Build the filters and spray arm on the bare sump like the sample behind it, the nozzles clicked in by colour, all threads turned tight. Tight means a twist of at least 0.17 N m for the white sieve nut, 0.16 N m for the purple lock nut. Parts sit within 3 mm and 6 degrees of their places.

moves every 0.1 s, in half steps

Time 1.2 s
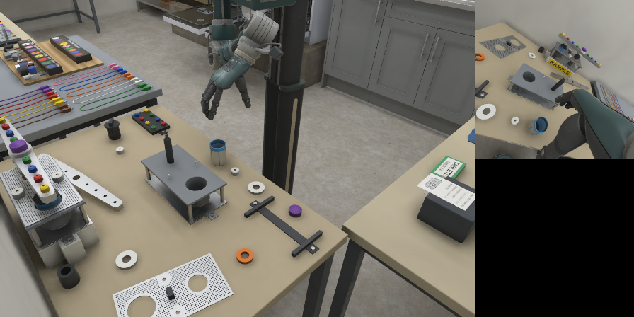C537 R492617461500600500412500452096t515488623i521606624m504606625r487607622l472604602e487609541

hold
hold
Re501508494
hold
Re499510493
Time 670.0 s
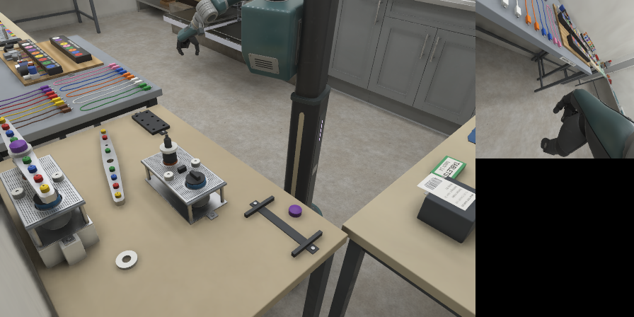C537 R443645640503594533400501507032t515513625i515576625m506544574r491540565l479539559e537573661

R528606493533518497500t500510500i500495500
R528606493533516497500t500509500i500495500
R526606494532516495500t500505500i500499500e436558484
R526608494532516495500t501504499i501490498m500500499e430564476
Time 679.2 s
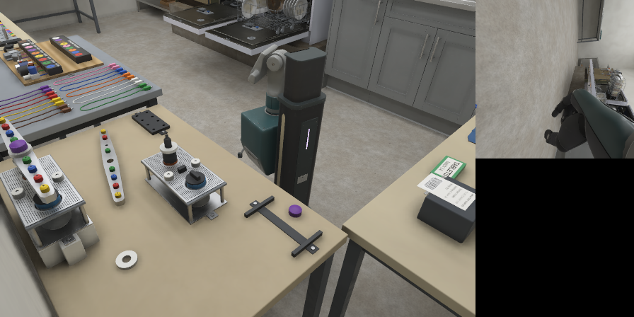C537 R519789668553571547433500574015t515525624i515568625m506543575r491540566l478539560e573705649

R499540498e499540498
R499552498e498550497
R500546500e499546498
R502540499e500540500
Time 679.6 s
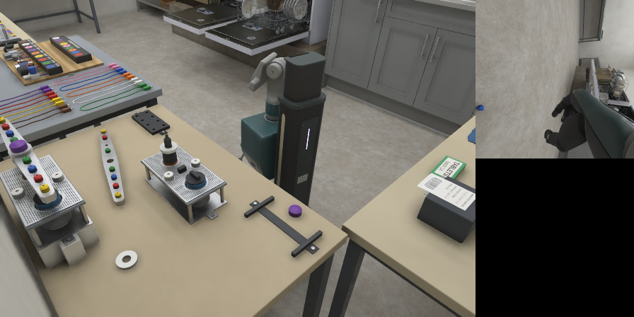C537 R518799668553571547433500574015t515525624i515568625m506543575r491540566l478539560e573714649

R502538499e501540502
R500544497e500546500
R499544498e500546500
R499542498e500544500
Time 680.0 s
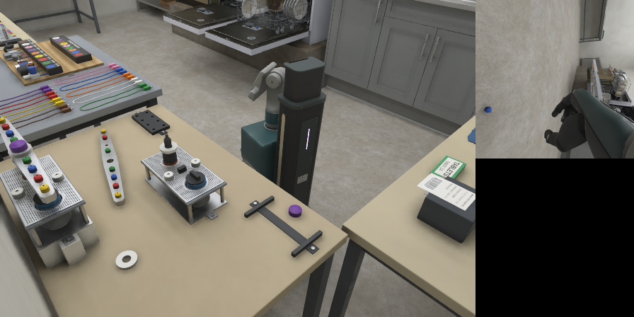C537 R519808668553571547433500574015t515525624i515568625m506543575r491540566l478539560e573723649

R500542500e500544500
R500542500e502544499
R500538500e502540499
R500534500e500536500
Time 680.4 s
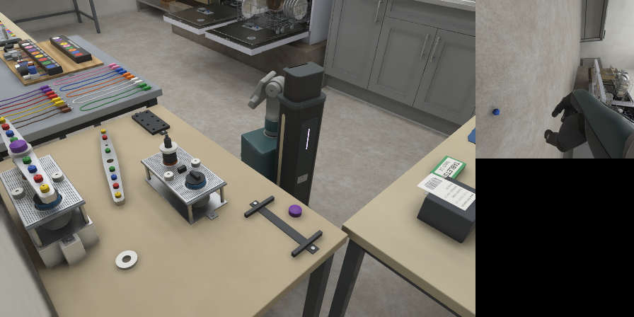C537 R519817668553571547433500574015t515525624i515568625m506543575r491540566l478539560e573731649

R500536500e500538500
R499532498e501536502
R500520497e504526502
R500506500
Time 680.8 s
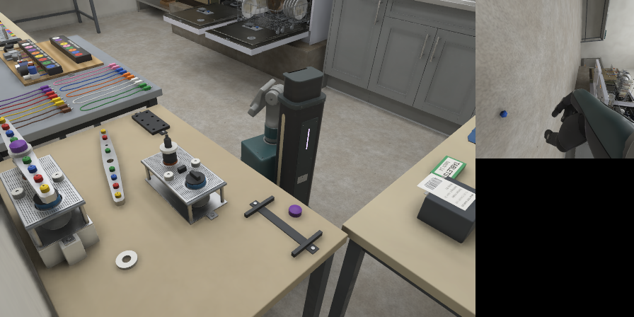C537 R519823668553571547433500574015t515525624i515568625m506543575r491540566l478539560e573738649

hold
hold
hold
hold
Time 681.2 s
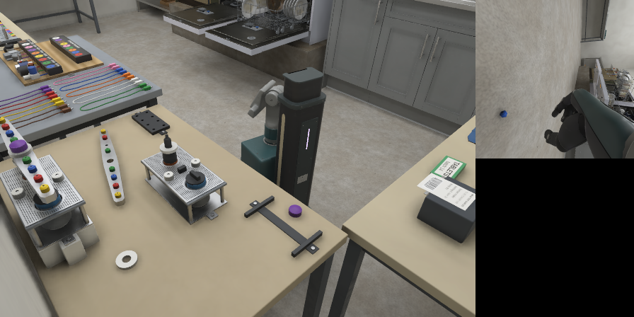C537 R519823668553571547433500574015t515525624i515568625m506543575r491540566l478539560e573738649

R504520502t500501500i499499500
R507544505
R511568507
R509578508500502500500e482544487
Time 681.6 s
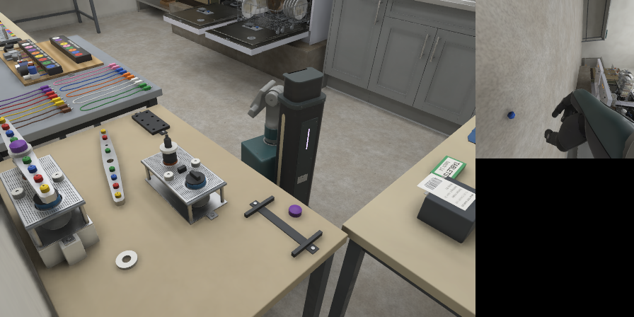C537 R520833670553571547433500575014t515526624i515567625m506543575r491540566l478539560e572743648

R507586505e481552482
R502582503e490564475
R503570500
R502550499
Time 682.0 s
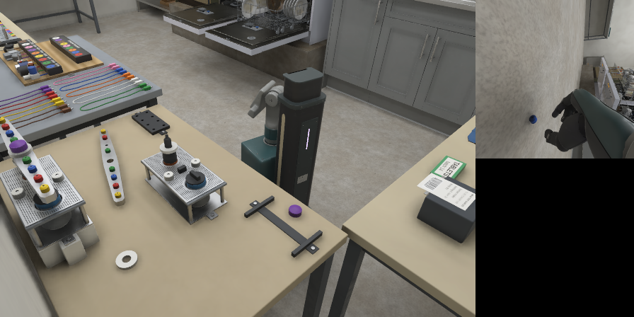C537 R521849670554570547434500575014t515526624i515567625m506543575r491540566l478539560e570755643

R499526498
hold
hold
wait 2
R501500502
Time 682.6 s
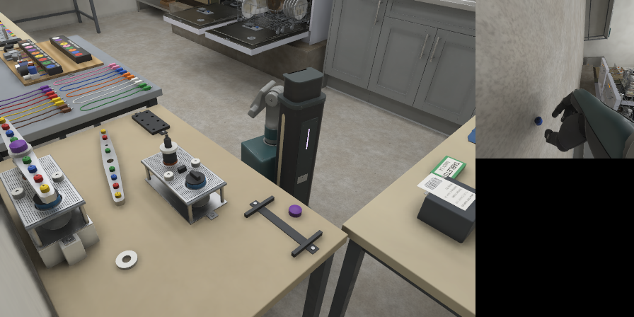C537 R521851670553571547434500575014t515526624i515567625m506543575r491540566l478539560e569757642

hold
R501500502
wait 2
R499514496
R498528491
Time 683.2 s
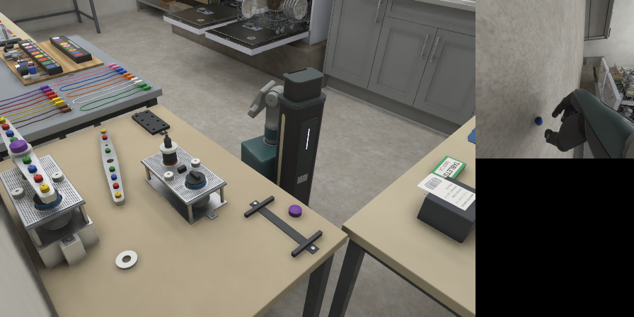C537 R521852670553571547434500575014t515526624i515567625m506543575r491540566l478539560e569758642

R498532491500498500500
R499524496
R499512498
hold
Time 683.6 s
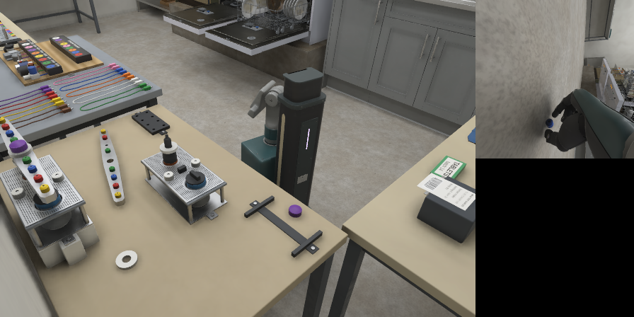C537 R520858669553571547433500575014t515526624i515567625m506543575r491540566l478539560e567761639

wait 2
R503502500
R503504500
R500504500
hold
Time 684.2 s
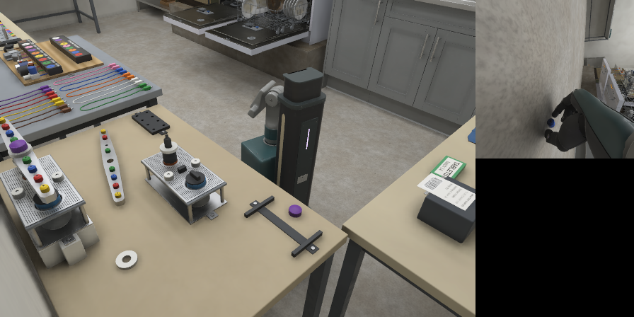C537 R521858669553571547433500574014t515526624i515567625m506543575r491540566l478539560e567762639

hold
hold
Rt500505500i501495500
hold
Ri500495500
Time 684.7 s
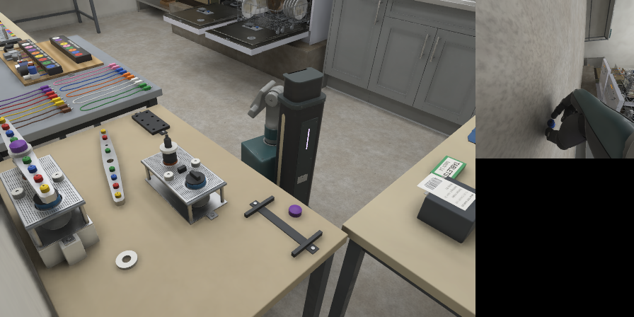C537 R520858669553571547433500574008t515530624i516563625m506543575r491540566l478539560e567762639

Rt500504500i500495500
Rt500504500i500495500
Rt500504500i501495500
Rt500502499i500497499
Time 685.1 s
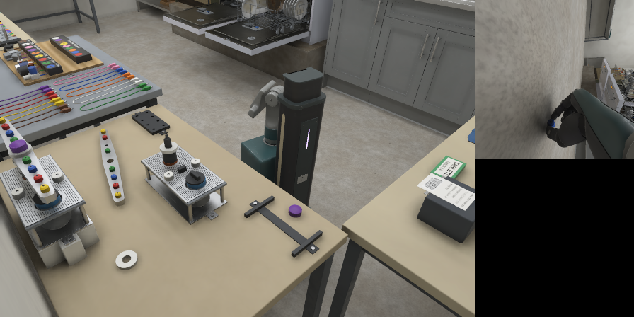C537 R520858669553571547433500575004t515532625i516560626m506543575r491540566l478539560e567762639

Rt501506498i501494498m500500498r499500498l501500499
Rt501508497i501491497m500500497r500500497l501500497
Ri501492497
Rt501509498m500500497r500500497
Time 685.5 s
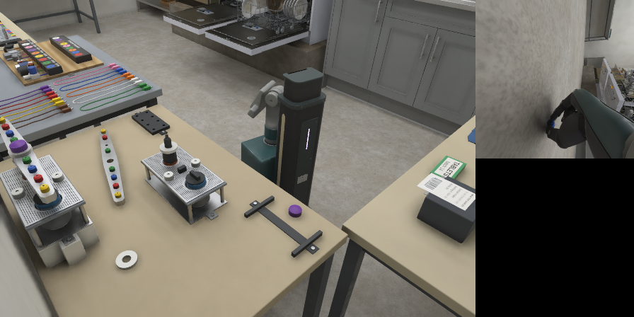C537 R520858669553571547433500575003t515533624i516559625m506544572r490540564l479539557e567762639

Rm500500497r500500497l501500497
Ri501492498m500500497
Rm500500497r500500497
Rm500500497r500500497l500500498
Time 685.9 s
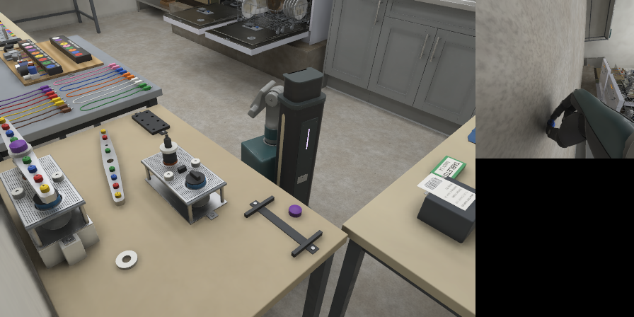C537 R520858669553571547433500575003t515533624i516559626m506544568r491540560l479539555e567762639

R500492500
R502482499m500500497r500501497l500501498
R500466500e508478514
R500448500e512468518
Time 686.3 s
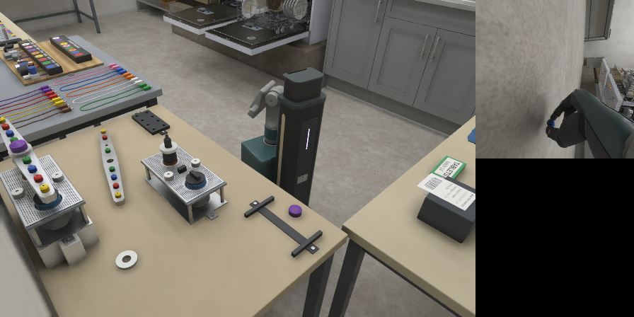C537 R520854669553571547433500574003t515533624i516559626m507544565r491541557l479540552e568759641

R501434502495500507500m500501497r499501499l500501499e531454523
R503424500485500517500e556440525
R500420500477498523500
R496418498474496526500r500501499l500501499
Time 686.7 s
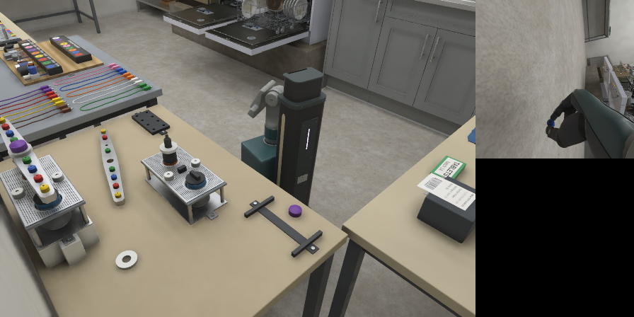C537 R520838669543581539432500574004t515533624i516559626m507545563r490541557l479541551e578748645

R493420495474496526500
R492418493474498528500e571438502
R490420490474498528500e564442497
R486422488473496527500e558450492
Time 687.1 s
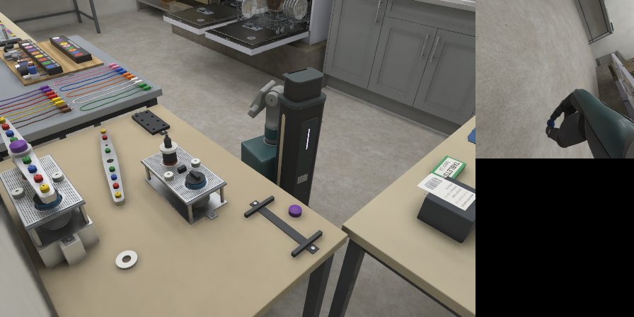C537 R518822667525594524430500572004t515533624i516559626m507545563r490542556l478542551e593735646

R484424487474496526500e555454489
R483426485473498527500e551456487
R482426484472498525500
R479426483472496525500
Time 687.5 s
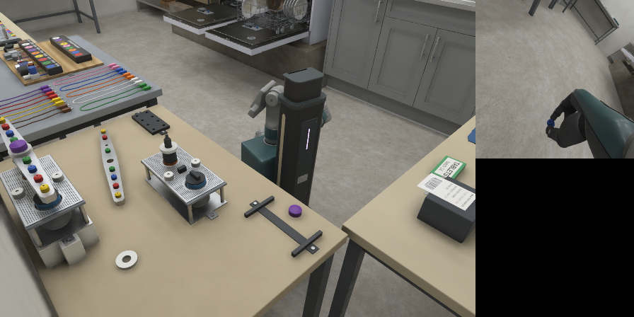C537 R513807663506600505428501570004t515533624i516559626m507545563r490542556l478542551e604726644

R479428483473496527500
R480428485473498527500
R480430485473498524500
R480428485473496524500e524470488
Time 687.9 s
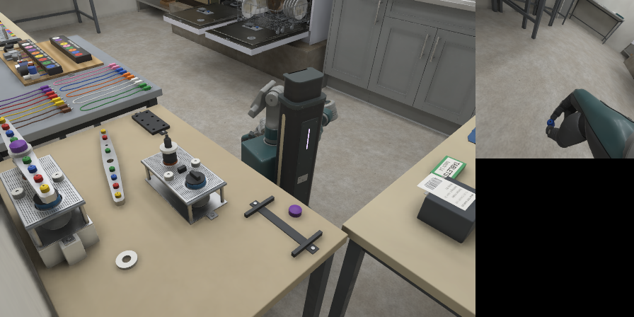C537 R509794659490599488427501568004t515533624i516559626m507545563r490542556l478542551e611720641

R481430482472496525500e520474489
R479430483472496525500
R479430483470496524500
R479430483470498524500
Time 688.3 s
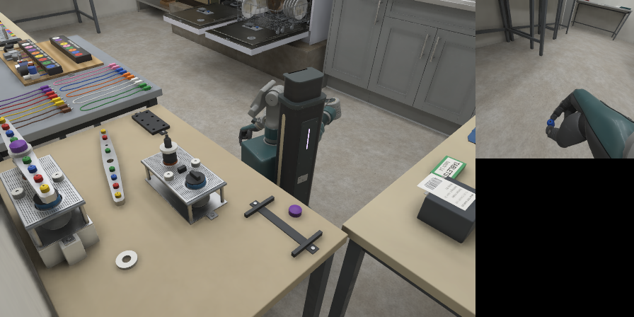C537 R504777655473590466424502565004t515533624i516559626m507545563r490542556l478542551e614716638

R479430483470498524500
R481432482470496524500
R481436482472496522500
R483444485475498520500
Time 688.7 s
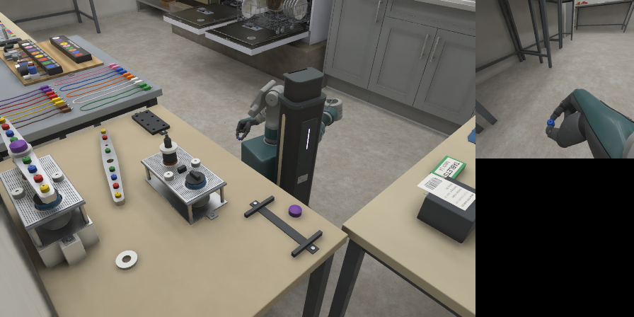C537 R499763651460576448422502563004t515533624i516559626m507545563r490542556l478542551e616716637

R488462489483498514500
R495482494
R498496497497500502500
hold
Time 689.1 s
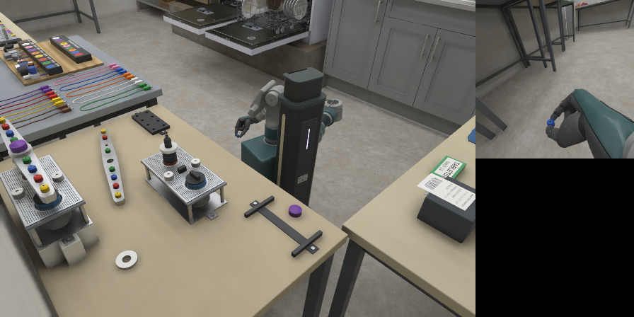C537 R498760650457570444422502562004t515533624i516559626m507545563r490542556l478542551e617717637

hold
R499498498
R499494498
R499486498e498482501
R502478499e498472501
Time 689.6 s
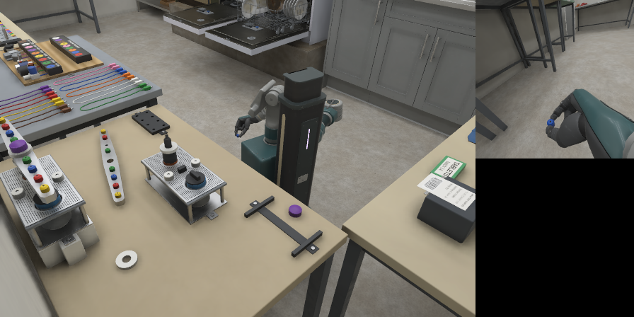C537 R498758650457570444422502563004t515533624i516559626m507545563r490542556l478542551e617716637

R500472500e500468500
R500468500e500468500
R499460498e500460500
R500454497e500454500
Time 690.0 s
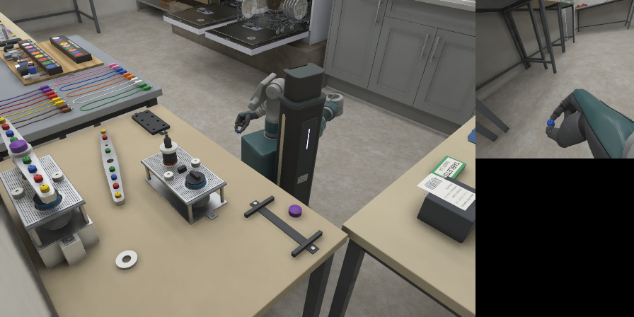C537 R498751650457570444422502563004t515533624i516559626m507545563r490542556l478542551e617708637

R500450497e500450500
R499442498e500450500
R499438498e500450500
R499442498e500452500
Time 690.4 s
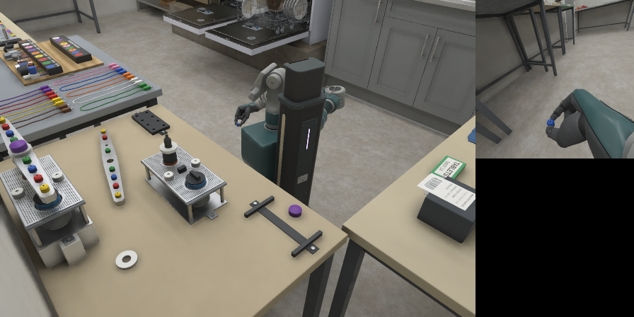C537 R498740650457570444422502563004t515533624i516559626m507545563r490542556l478542551e617698637

R499450498e500454500
R499456498e500456500
R500456497e500456500
R500450497e502454499
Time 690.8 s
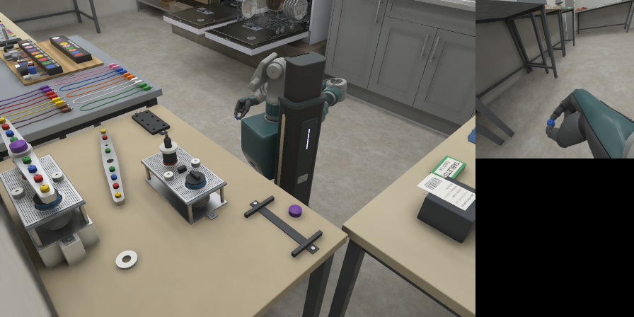C537 R498730650457570444422502563004t515533624i516559626m507545563r490542556l478542551e617688637

R499450498e502454499
R500458500e500460500
R500462500e500464500
R500460497e500462500
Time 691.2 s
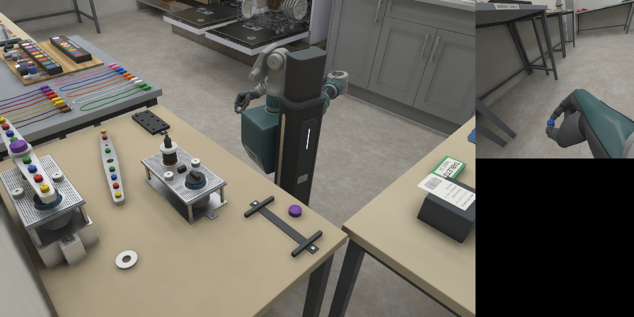C537 R498721650457570444422502563004t515533624i516559626m507545563r490542556l478542551e617679637

R499458498e500458500
R499454498e500456500
R499456498e500456500
R500452497e502456499
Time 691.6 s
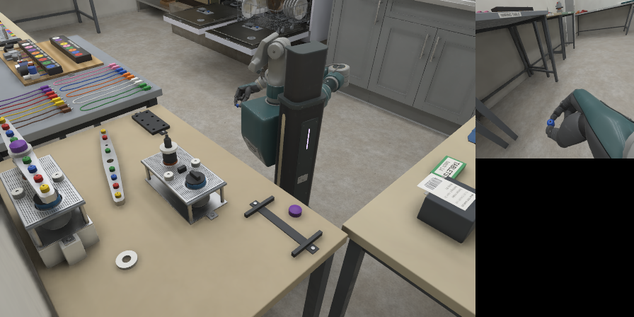C537 R498712650457570444422502563004t515533624i516559626m507545563r490542556l478542551e617670637

R500454497e502458499
R499456498e500460500
R499458498e500460500
R499458498e500460500
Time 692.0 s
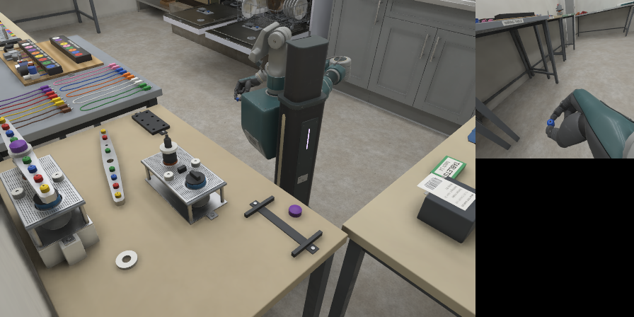C537 R498704650457570444422502563004t515533624i516559626m507545563r490542556l478542551e617661637

R500458497e500460500
R500456497e500458500
R500452497e500454500
R499452498e500454500
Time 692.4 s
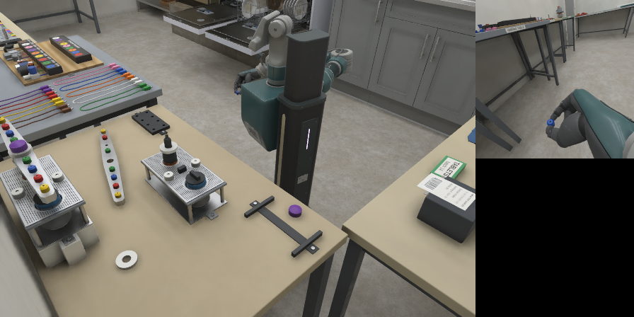C537 R498694650457570444422502563004t515533624i516559626m507545563r490542556l478542551e617652637

R499454498e500456500
R499454498e500456500
R500454497e500456500
R500454497e500454500
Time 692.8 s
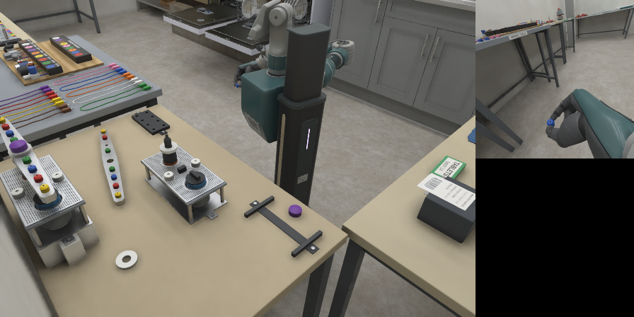C537 R498685650457570444422502563004t515533624i516559626m507545563r490542556l478542551e617642637

R500454497e500454500
R499450498e500454500
R498450497e500454500
R498452497e500454500
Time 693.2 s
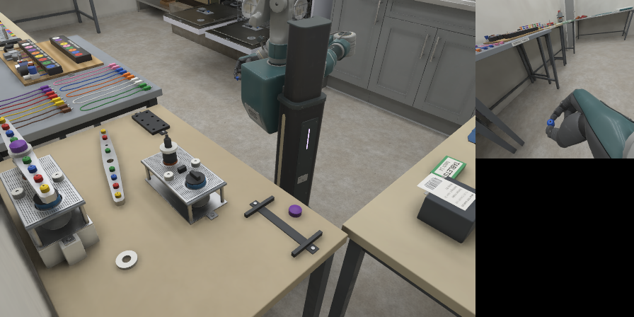C537 R498674650457570444422502563004t515533624i516559626m507545563r490542556l478542551e617632637

R500454497e500456500
R500454497e500456500
R499456498e500456500
R499462498e498458501
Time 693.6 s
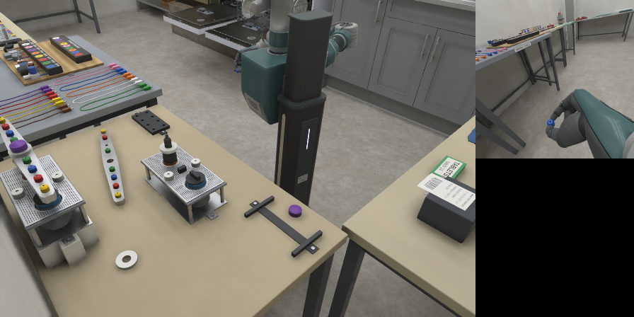C537 R498665650457570444422502563004t515533624i516559626m507545563r490542556l478542551e617623637

R499470498e500464500
R500476497e500474500
R499484496e499484498
R500488497
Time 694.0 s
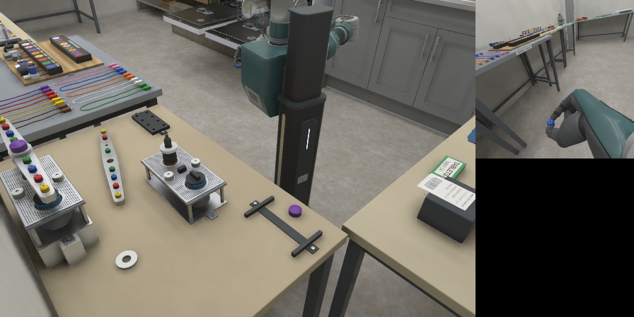C537 R498660650457570444422502563004t515533624i516559626m507545563r490542556l478542551e616617637

R499494498
hold
hold
hold
R499494496
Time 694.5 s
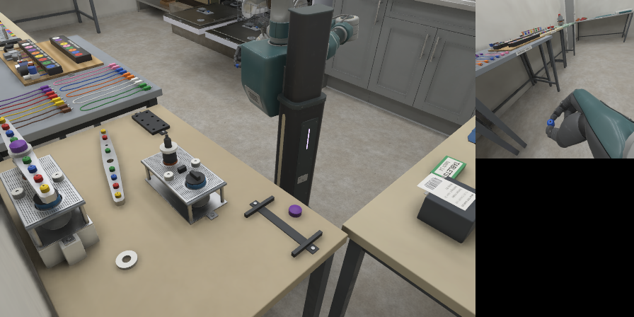C537 R498660650457570444422502563004t515533624i516559626m507545563r490542556l478542551e616617637

R499486496e500488500
R500474497e500474500
R499460498e500462500
R499450498e500456500
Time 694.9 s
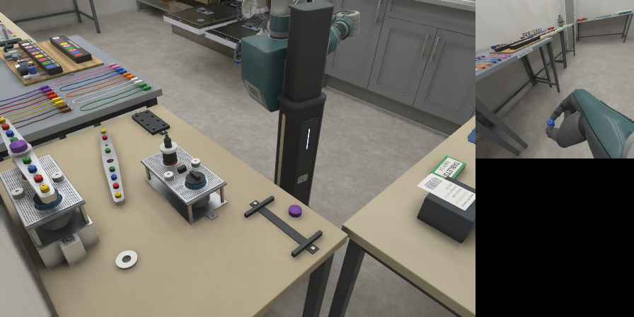C537 R498654650457570444422502563004t515533624i516559626m507545563r490542556l478542551e617612637

R499440498e502452499
R500444497e502454499
R499452496e502456499
R499458496e500458500
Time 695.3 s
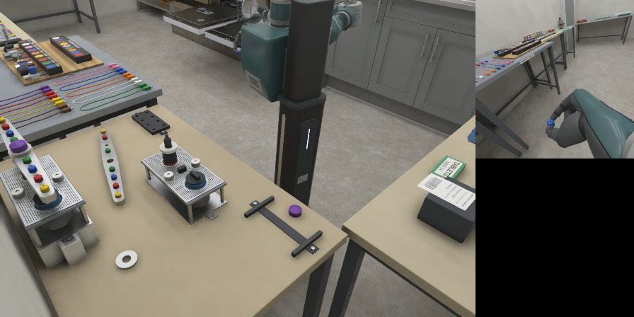C537 R498643650457570444422502563004t515533624i516559626m507545563r490542556l478542551e617602637

R498454497e500458500
R499454498e500458500
R500454497e500458500
R500454497e502456499
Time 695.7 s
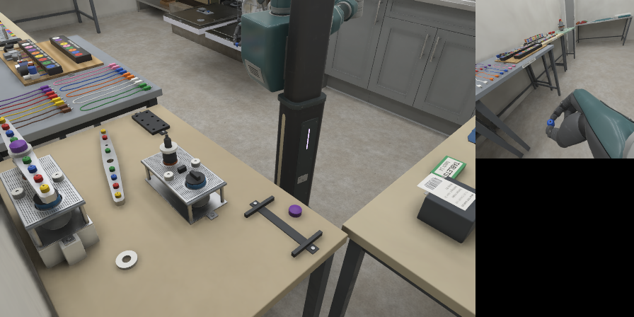C537 R498633650457570444422502562004t515533624i516559626m507545563r490542556l478542551e617593637

R499454496e500454500
R498456497e500454500
R498464497e500458500
R499476498e500470500
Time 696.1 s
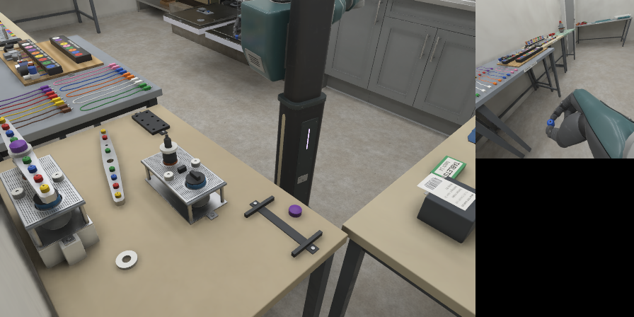C537 R498625650457570444422502563004t515533624i516559626m507545563r490542556l478542551e616583637

hold
hold
hold
hold
hold
